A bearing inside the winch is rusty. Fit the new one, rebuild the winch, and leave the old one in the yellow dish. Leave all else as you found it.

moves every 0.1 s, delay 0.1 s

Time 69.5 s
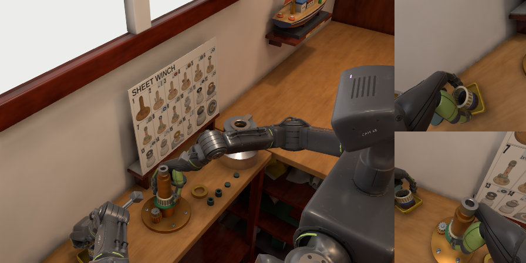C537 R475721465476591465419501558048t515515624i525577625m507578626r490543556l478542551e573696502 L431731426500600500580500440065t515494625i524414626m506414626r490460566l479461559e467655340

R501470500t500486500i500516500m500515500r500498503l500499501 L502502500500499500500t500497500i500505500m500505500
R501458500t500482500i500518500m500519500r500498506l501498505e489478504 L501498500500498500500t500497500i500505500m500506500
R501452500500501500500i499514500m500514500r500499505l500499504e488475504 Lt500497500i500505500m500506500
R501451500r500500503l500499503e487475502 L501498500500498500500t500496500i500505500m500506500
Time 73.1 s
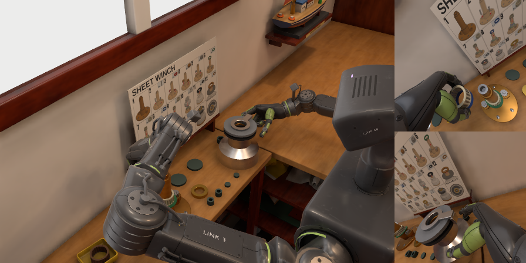C537 R545719543436542436430502571088t515495624i524598626m507599626r490541566l478539559e647689505 L467690455500600500580500440045t515487624i524427625m506428626r490457556l478458551e472632364

hold
R500498498 L500499498
L499500497
R499498498
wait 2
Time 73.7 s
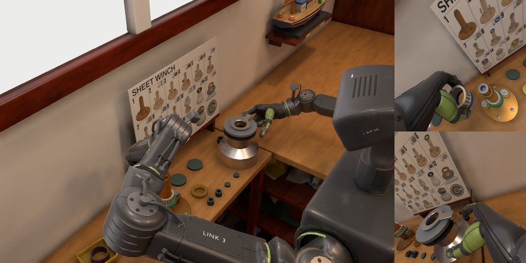C537 R545719543436542436430502571088t515495624i524598626m507599626r490541566l478539559e647689506 L467690454500600500580500440045t515487624i524427625m506428626r490457556l478458551e472633363

hold
L506499507
L512500516
L515500521
L515501521
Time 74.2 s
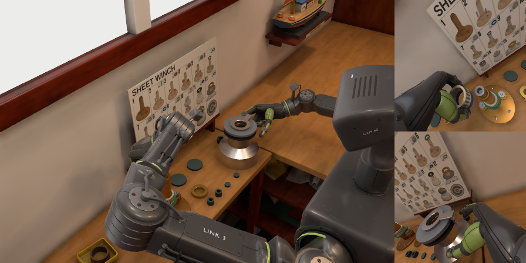C537 R545719543436542436430502571088t515495624i524598626m507599626r490541566l478539559e647689506 L469691458500600500580500440045t515487624i524427625m506428626r490457556l478458551e473633367

L511503515
L507506509
L504511504e501503508
R501498498 L502517501e500505506
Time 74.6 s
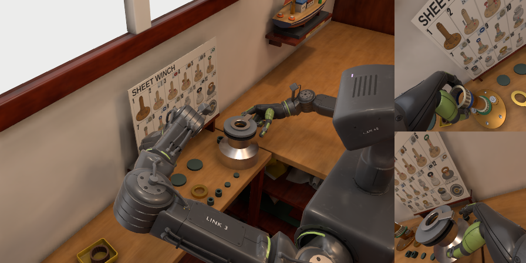C537 R545719543436542435430502571088t515495624i524598626m507599626r490541566l478539559e647689506 L474693465500600500580500440045t515487624i524427625m506428626r490457556l478458551e474633376

L500518499e499507504
Re500497501 L500516498
L500513498
L500512498
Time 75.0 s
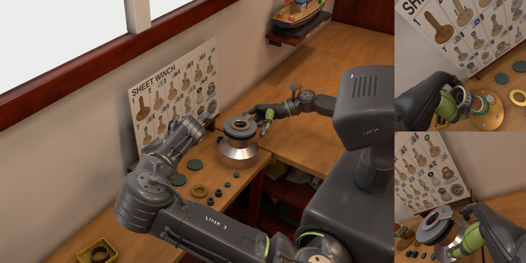C537 R545719543436542435430502571088t515495624i524598626m507599626r490541566l478539559e648689506 L475700466500600500580500440045t515487624i524427625m506428626r490457556l478458551e474636377

L501512498
L501509499501500499500
L501506498504500497500
L500504497506500496500
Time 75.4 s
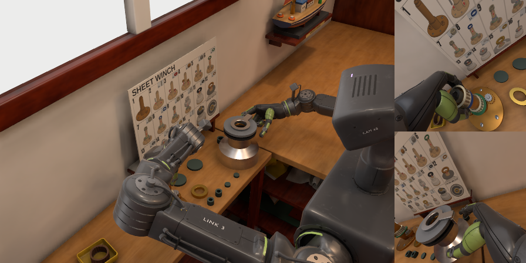C537 R545719543436542436430502571088t515495624i524598626m507599626r490541566l478539559e648688506 L474706466500600500580500440045t515487624i524427625m506428626r490457556l478458551e473639378

L499505496509500494500
L499507496512500492500
L498509496513501490500
L498509496514501490500
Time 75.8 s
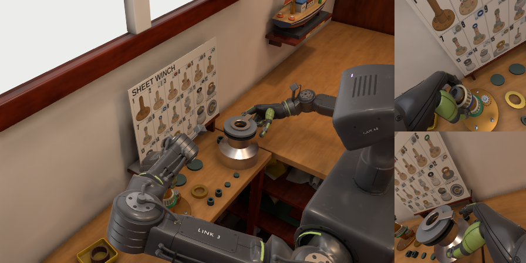C537 R545719543436542436430502571088t515495624i524598626m507599626r490541566l478539559e648688506 L474709466509599514580501440045t515487624i524427625m506428626r490457556l478458551e470644371

L499508496512500491500
L499507497510500493500e497512486
L500506497507500495500t499489499e498509490
L500505498504500497500
